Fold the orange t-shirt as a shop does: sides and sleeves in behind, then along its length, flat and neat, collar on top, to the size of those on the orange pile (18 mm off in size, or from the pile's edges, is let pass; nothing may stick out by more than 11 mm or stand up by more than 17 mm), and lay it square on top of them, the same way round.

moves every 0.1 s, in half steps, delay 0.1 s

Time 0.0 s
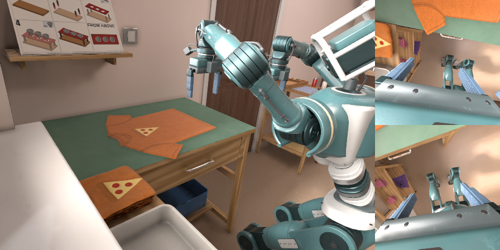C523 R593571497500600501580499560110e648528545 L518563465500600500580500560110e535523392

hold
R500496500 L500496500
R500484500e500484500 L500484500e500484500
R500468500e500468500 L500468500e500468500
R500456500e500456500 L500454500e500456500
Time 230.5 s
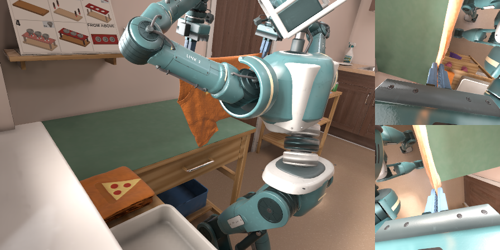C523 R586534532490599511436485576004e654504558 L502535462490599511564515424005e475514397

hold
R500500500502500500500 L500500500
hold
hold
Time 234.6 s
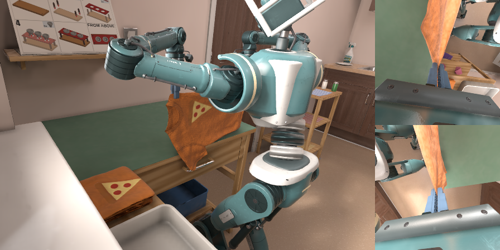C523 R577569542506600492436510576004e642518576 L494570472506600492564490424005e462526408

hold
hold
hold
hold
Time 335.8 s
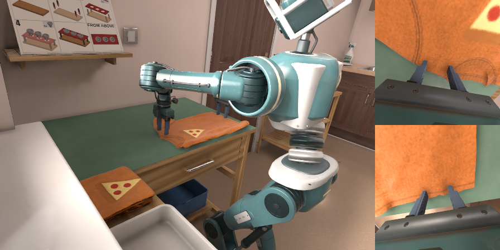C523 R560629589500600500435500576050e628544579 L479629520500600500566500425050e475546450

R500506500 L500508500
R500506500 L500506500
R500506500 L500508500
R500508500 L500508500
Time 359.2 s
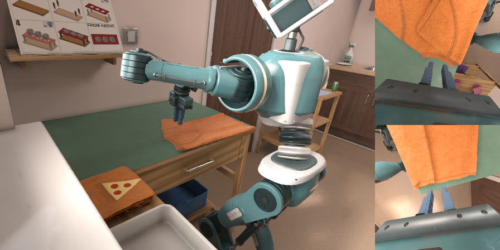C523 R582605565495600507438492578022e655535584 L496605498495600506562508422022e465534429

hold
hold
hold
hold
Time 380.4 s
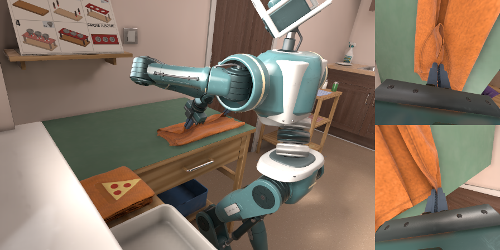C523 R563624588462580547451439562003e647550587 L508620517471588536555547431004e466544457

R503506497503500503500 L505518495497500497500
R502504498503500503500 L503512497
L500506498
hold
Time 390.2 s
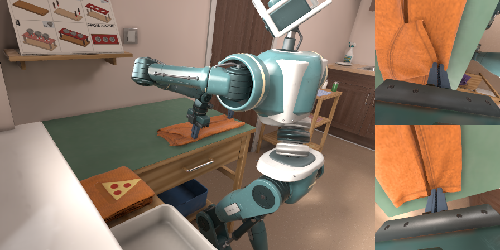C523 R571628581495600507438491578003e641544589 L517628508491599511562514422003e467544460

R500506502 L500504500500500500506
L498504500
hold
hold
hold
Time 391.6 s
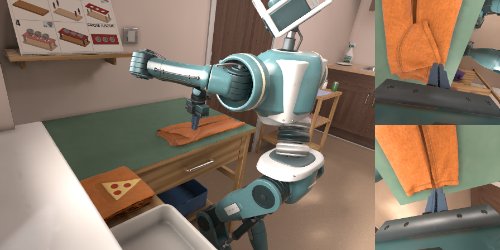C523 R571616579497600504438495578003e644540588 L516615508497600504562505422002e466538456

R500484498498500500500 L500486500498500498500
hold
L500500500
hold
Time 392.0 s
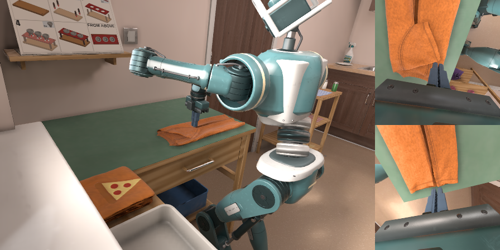C523 R572613578497600503438496578003e644539588 L516613507498600503562503422002e466536455

R500502498500500500540 L500500502500500500540
R501500496500504500540 L505500513500504500540
R502500492500510500540 L511500527500510500540
R503500486500516500540 L517500543498516500540
R504502482500522500540 L523500554498520502540e523494564
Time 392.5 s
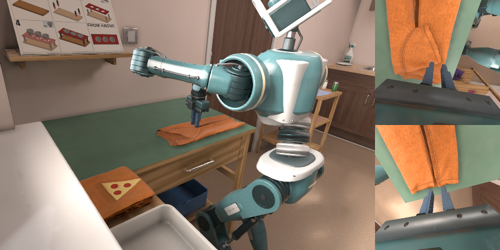C523 R572613577497600503441496580024e644539588 L517613510498600503560503420022e467536458

R507502477500528500539e498496500 L528502569500526502540e529496574
R507500475498532500500 L532502579500532500532e533502575
R506500473498532500500 L536500581498534498500e534506571
R506502473498534500500 L534500581500534500500e540506570
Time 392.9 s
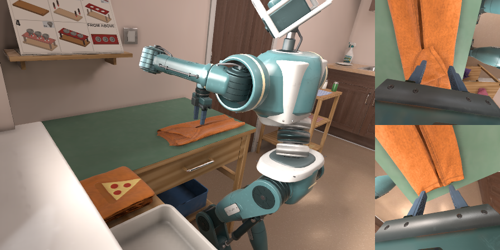C523 R573613573498600503457497590060e644538588 L523613524498600502544503410058e473536473

R505504475500534500500 L533502577500534500500
R505502477500534500500 L531504574500534500500
R505502477498534500500 L528504569500534500500
R505502477498534500500 L527504565500534500500
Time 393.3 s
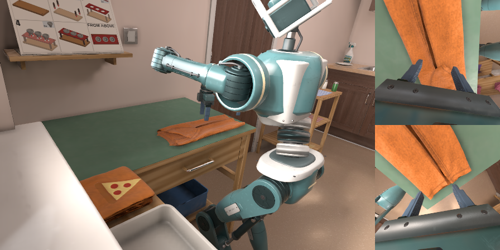C523 R574614567499600503481497598072e643539588 L530613541499600502520502402072e481538487

R505504478500532502500 L527504563500534500500
R504504480500534502500 L526504561500534500500
R506504481498534500500 L523504556498534500500
R504504482498534500500 L522504552498534500500
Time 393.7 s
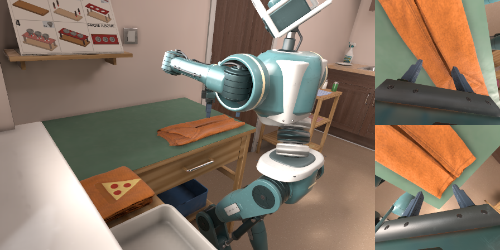C523 R575614563499600502506498600072e643540588 L535614554499600501495501400072e490541497

R503506484498534500500 L520506549500534500500e542508532
R505506485500534500500 L519506545500534500500e541508529
R505506485500534500500 L517504543500534500500e539508527
R503506486498534500500 L516506538500534500500
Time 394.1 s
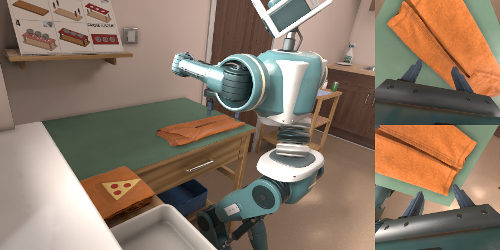C523 R576615559500600502530498595072e642541589 L539616565500600500470500405072e499543504

R502506490498532500500 L513508534500534500500
R502506492500532500500e496500501 L513508527500532500500
R502506492500534500500e498500502 L509508522500532500500
R502506492498534502500e500500500 L508508520500534500500
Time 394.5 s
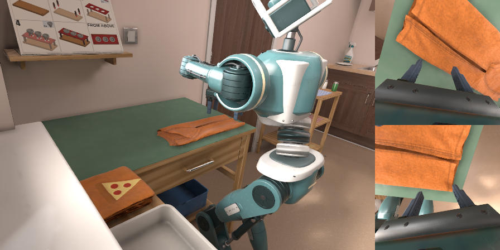C523 R577617557500600501553499585072e641542589 L542617572500600500448500415072e507546508

R501508494498534502500e502508500 L505508515498534500500
R501508496500532500500e496510499 L504508511500532500500
R500510498500526500500e498510502 L503510507500526500500
R500510500500518500500e498506502 L501510504500518500500
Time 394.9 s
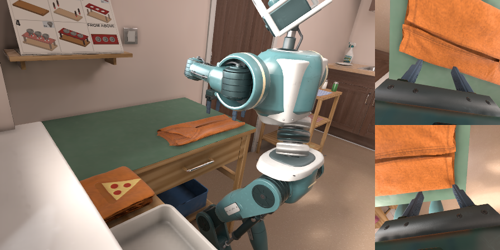C523 R577618556500600500572500569072e641543589 L544619575500600500429500430072e512548510

R500514500e498502502 L500514500500510500500
R500522500500502500500 L500522500
R500526500 L500526500
R500528500 L500528500
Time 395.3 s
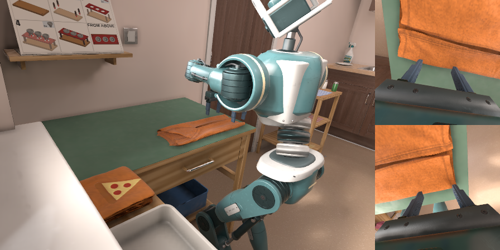C523 R577621555500600500578500563072e640545589 L544622576500600500422500437072e512550510

R500526500 L500526500
R500522500 L500524500
R500516500 L500516500
R500512500 L500512500
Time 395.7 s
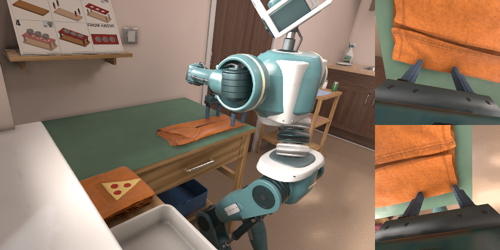C523 R577627555500600500578500563072e639547589 L544628576500600500423500437072e514554510

hold
hold
R500502500
hold
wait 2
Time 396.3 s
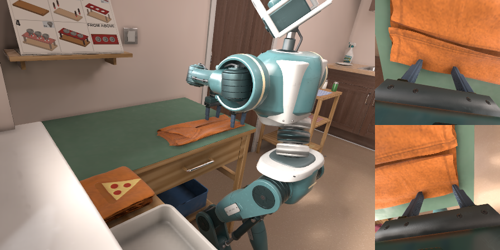C523 R577628555500600500577500563072e639548589 L544629576500600500423500437072e514555510

R500502500 L498502500
L498504500
R500504500 L500506500
hold
hold
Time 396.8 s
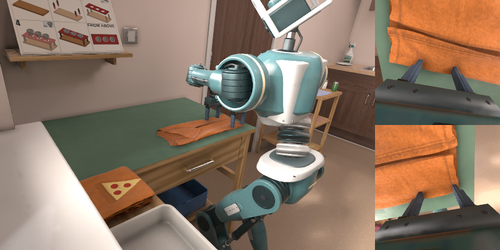C523 R577628555500600500577500563072e639548589 L544630576500600500423500437072e514555510

R500504502 L500502500
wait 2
R502502500
hold
R500498500 L500498500
R500492500 L500490500
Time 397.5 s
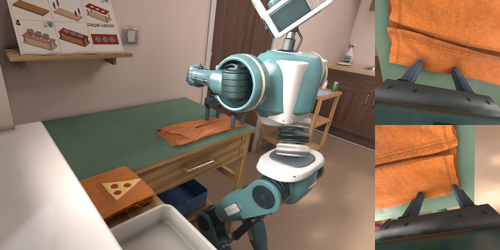C523 R577629555500600500577500563072e639549589 L544630576500600500423500437072e514555510

R498482500 L498482498
R498476498 L497476497
R495472495 L495472495
R491472492498500500500 L495470493
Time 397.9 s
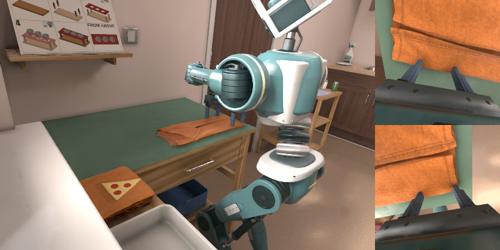C523 R577625555500600500578500563072e639547589 L543626575500600500423500437072e512553510

R488478489 L490478490
R484488486 L484488486
R476494480 L477492483
R467494472 L468494477
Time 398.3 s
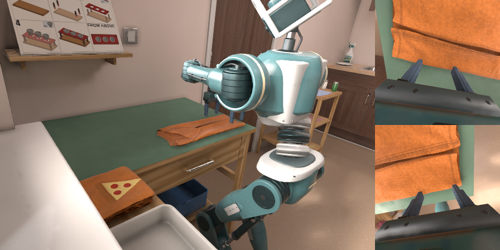C523 R574621553500600500577500563072e636545589 L541622573500600500423500437072e508550508

R457494462 L460496469e453486473
R450496457e425496498 L451496461e444484465
R441498451 L442496455e442488463
R436498445 L437498452e438490454
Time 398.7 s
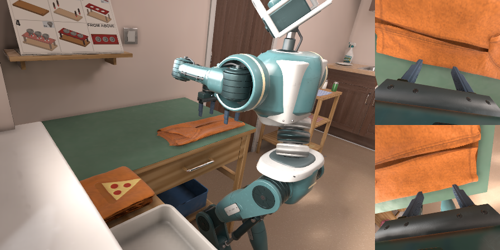C523 R564620545500600500578500563072e623546589 L532620566500600500423500437072e499548503

R438498446 L440500454e445490453
R447498452 L447500460
R457498464 L458498468
R469500473 L469502475
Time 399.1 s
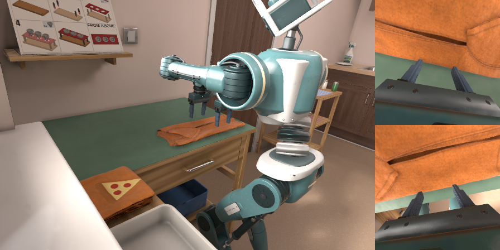C523 R552619534501600500577500563072e605546586 L520620557500600500423500437072e487546494

R483500484 L483500486
hold
R500500500
hold
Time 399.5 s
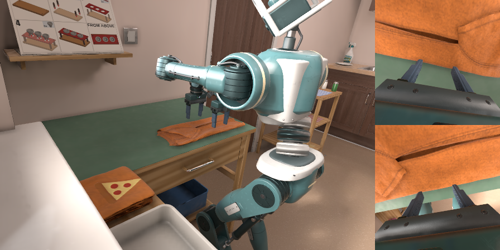C523 R549619531500600500578500563072e599547583 L517620554500600500423500437072e483546490

hold
R500506500 L500506500
R500512502 L500512502
R500520502 L500520502
R500524500 L500526500
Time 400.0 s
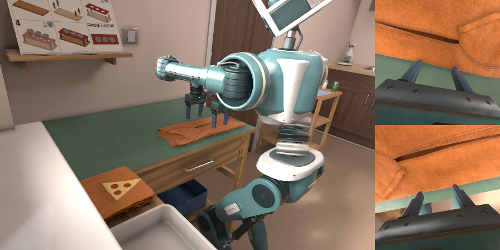C523 R549621531500600500577500563072e599548583 L517621554500600500423500437072e484546490

R500528500 L500528500
R498528500 L500528500
R498522500 L500524500
R500516500 L500518500
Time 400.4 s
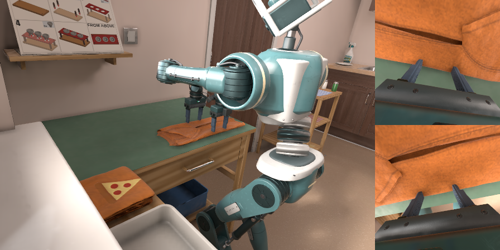C523 R549626532500600500578500563072e599551583 L517627554500600500423500437072e484550491

R500510500
hold
hold
hold
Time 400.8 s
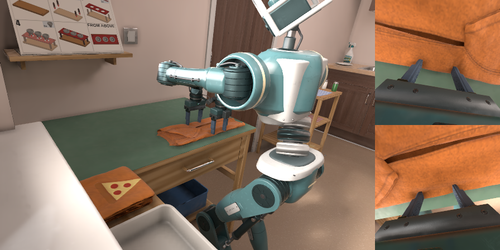C523 R549628531500600500577500563072e599553583 L517629554500600500423500437072e485551491

hold
L500502500
R500502500 L500504500
R500504500 L500506500
R500506500 L500506500
R500506500 L500506500
hold
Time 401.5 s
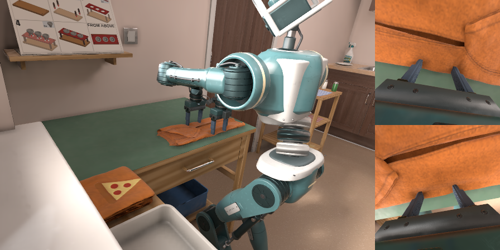C523 R549629531500600500577500563072e599553583 L517630554500600500423500437072e485551491

hold
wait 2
R500496500 L500498500
R500490500 L498492500
R498480500 L498482500
